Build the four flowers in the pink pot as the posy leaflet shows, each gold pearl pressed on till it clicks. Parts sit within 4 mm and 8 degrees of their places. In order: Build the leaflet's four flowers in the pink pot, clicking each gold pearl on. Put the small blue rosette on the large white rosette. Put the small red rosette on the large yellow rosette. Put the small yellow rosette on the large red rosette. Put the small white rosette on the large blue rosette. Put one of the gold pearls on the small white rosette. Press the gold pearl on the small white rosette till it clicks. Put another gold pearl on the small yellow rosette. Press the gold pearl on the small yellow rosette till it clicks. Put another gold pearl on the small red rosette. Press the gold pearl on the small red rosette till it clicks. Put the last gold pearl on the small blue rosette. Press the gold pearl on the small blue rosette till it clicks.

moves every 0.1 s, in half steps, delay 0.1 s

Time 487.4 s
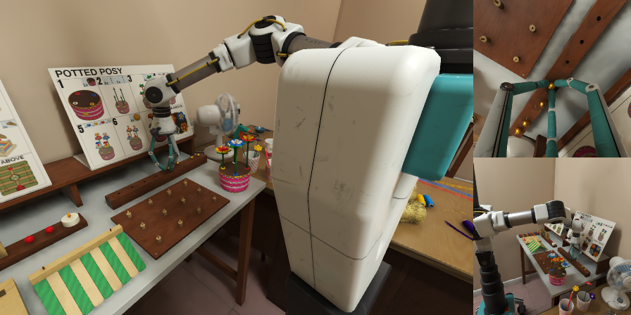C527 R438606430499600500416499555013t500486700i511506700m489506700e522495417

Rt500504500i493498499m506498499
Ri493498498m507499499
Rt500504499i492497498
hold
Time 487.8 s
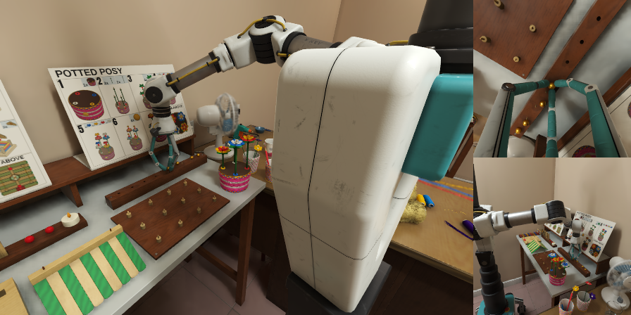C527 R438605430499600500416499555012t500487700i510506701m490506701e522495417

hold
R499486496
R501468496e502484498
R507440494500496500500e512468499
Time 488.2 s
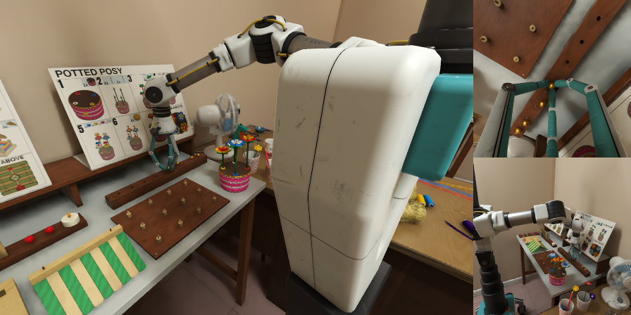C527 R438605430500600500416499555012t500487700i510507701m490507701e522494417

R517418492500492500500e525452501
R534402487500484500500
R553394481500478498500
R572394475500470498500
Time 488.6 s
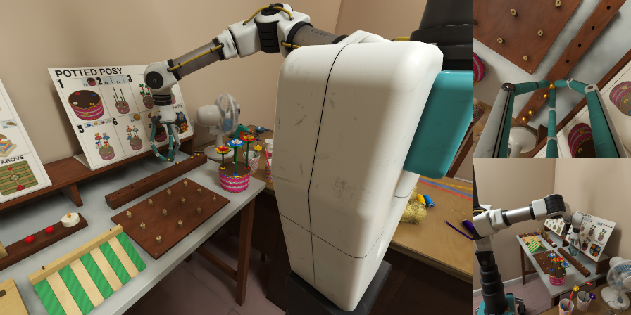C527 R442591429499600500413499550012t500487700i510507701m490507701e530483418

R586400472500466498500e593438513
R596410470500462500500e601444513
R601418466500460500500e604452511
R607428463500460498500e610462509
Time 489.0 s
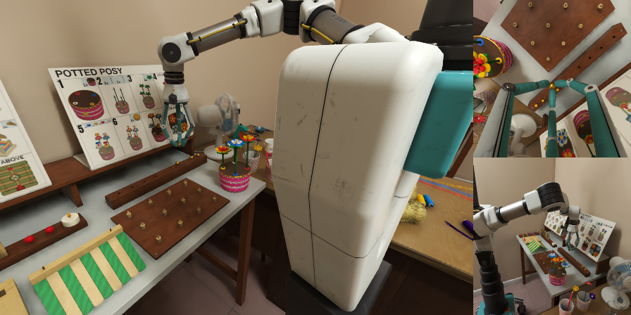C527 R456574424499600501405499531012t500487700i510507701m490507701e548473421

R611434462500464498500e612472507
R615442462500470498500e615480504
R617446461500476498500e618484500
R618454461500484498500e620492495
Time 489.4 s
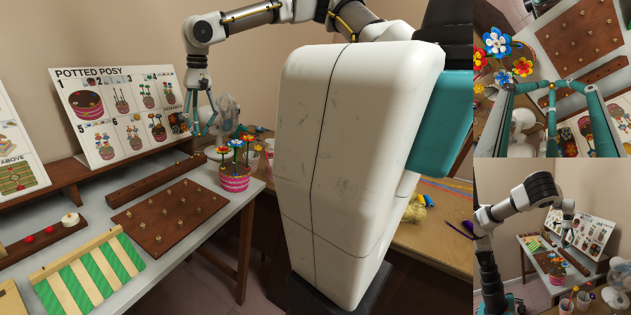C527 R476563418499600501401499510012t500487700i510507701m490507701e568468421

R618464461500490498500e619502493
R607480463e607510492
R590492469
R555498478
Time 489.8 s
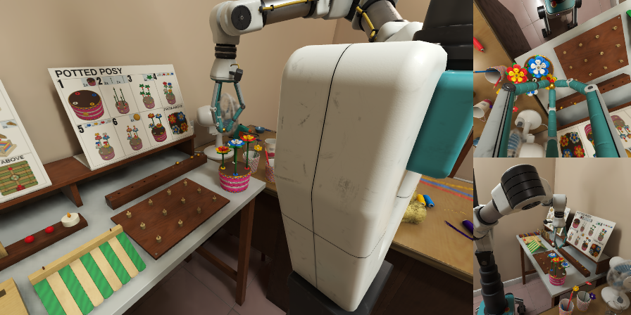C527 R496558412498600501400498504012t500487700i510507701m490507701e588468420

R526500488
hold
R499498496
R499498496500500498500
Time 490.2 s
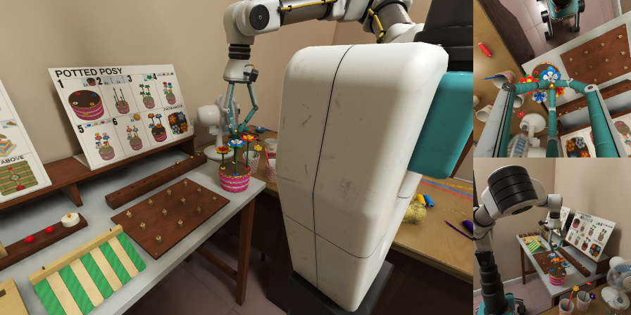C527 R501558410499600500400499504012t500487700i510507701m490507701e591469419

hold
R503504495
R507518494
R509526494
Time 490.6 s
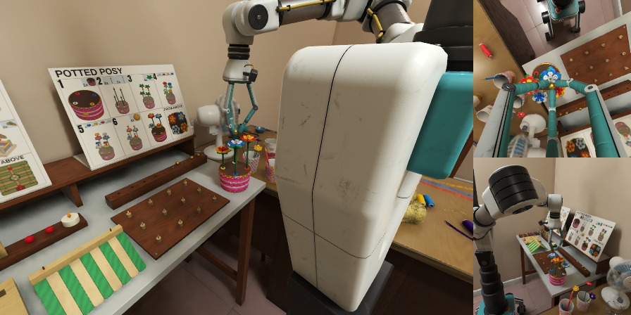C527 R501559410500600500400500504012t500487700i510507701m490507701e591469420

R507526496
R504520497
R500516498
R499512496
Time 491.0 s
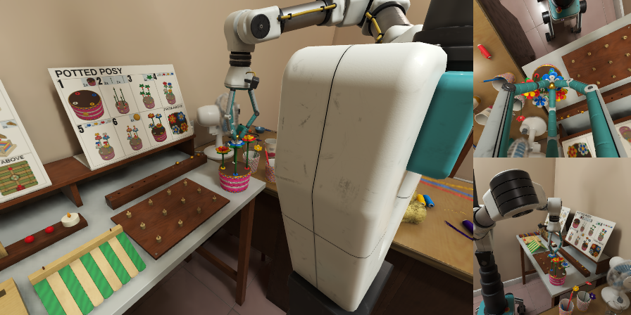C527 R502563410500600500400500504012t500487700i510507701m490507701e591471421

hold
hold
hold
Rt500496499i505503500m495503500
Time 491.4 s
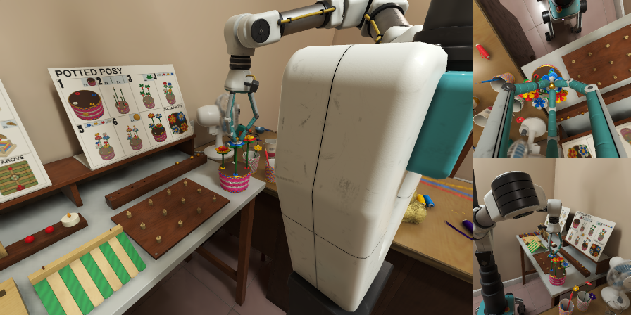C527 R502565410500600500400500504012t500487700i510507701m490507701e591472421

Rt500497499i504502500m496502500
Rt500497499i503502499m497502499
Rt500495500i503501499m497501499
Rt500497500m499500499
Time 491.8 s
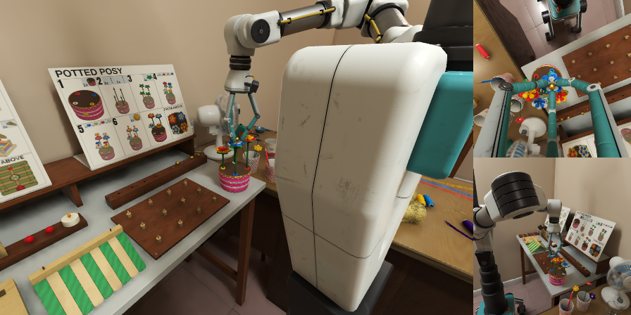C527 R502565410500600500400500504020t500483699i513509700m486509700e591472421

Rt500499501
R500498498
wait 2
R500488498
R502478498
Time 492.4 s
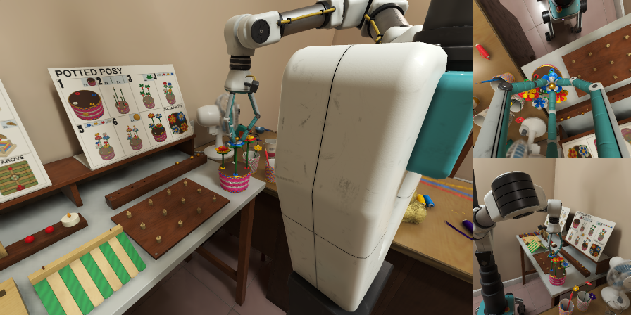C527 R502565410500600500400500504023t500482700i515509700m485509700e591472421

R502478498
hold
R499494496
hold
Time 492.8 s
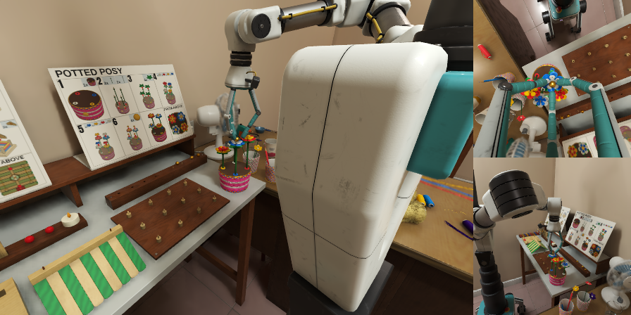C527 R502562410500600500400500504023t500482700i515509700m485509700e592471420

hold
hold
Rt500511499i489493498m512493498
hold
Rt500511499i489494498
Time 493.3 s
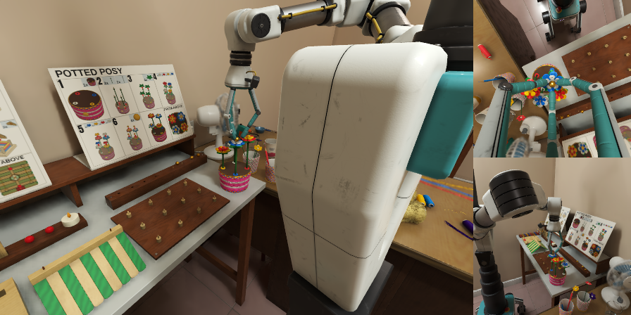C527 R502562410500600500400500504010t500488699i510506699m491505699e591471420

Rt500505499
hold
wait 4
R500500498
R500504498e504500499
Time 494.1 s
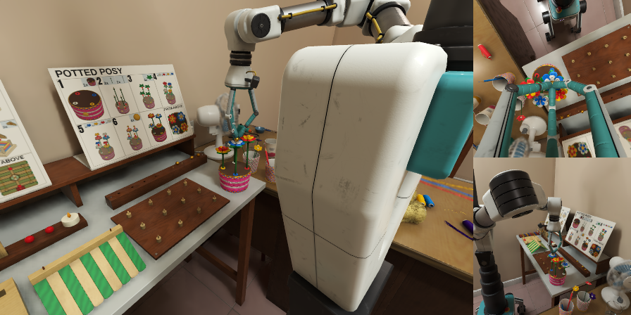C527 R502562410500600500400500504000t500494699i505503699m495503699e591471420

R501506496
R503506493i497498499m503498499
R503510493i495497499m505497498
R501514496i493496498m507496498
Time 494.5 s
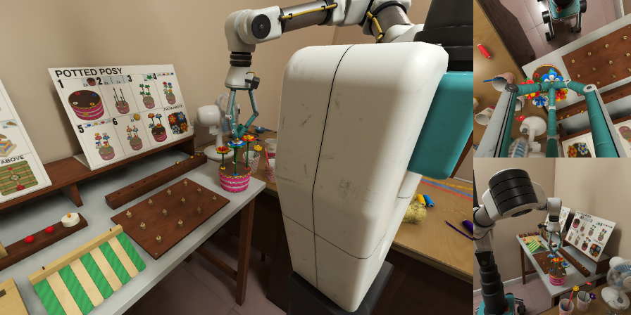C527 R502563410500600501400500504000t500493699i506503698m495502698e591471420

R501518496i490495498m509495497
R501518496t500506499i487494496m512495496
Rt500509499i486494496m514494496
Rt500511498i484494494m515495495
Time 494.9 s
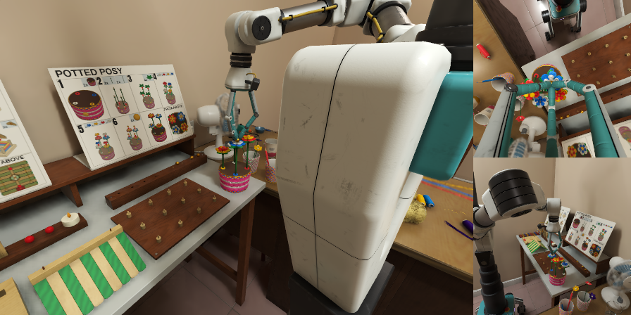C527 R502563410499600501400499504000t500493699i506503699m495503699e591471420

hold
hold
Rt500503498i496497498m503497498
R504516497t500504497i493495496m505495497
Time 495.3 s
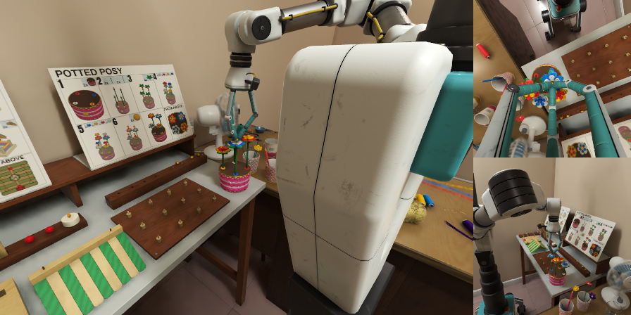C527 R502563410499600501400499504000t500494700i506504699m495504699e591471420

R504508497t500506497i491493495m507493496
R503500495t500508497i488491494m509492495
R499498496t500511497i486491494m512491495
R495498495t500513497m512490495
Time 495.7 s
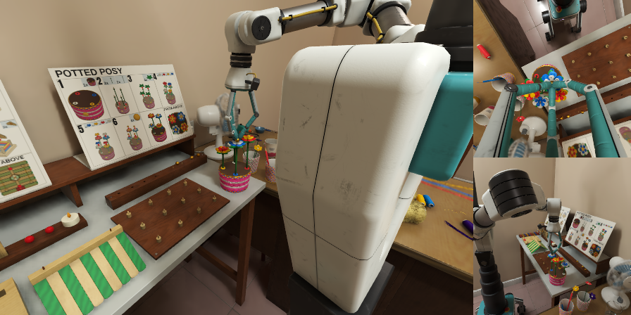C527 R502563410500600500400500504000t500493699i506503698m495503698e591471420

R493498495
R493500495
R495498497t500501499i498499500m502500500
hold
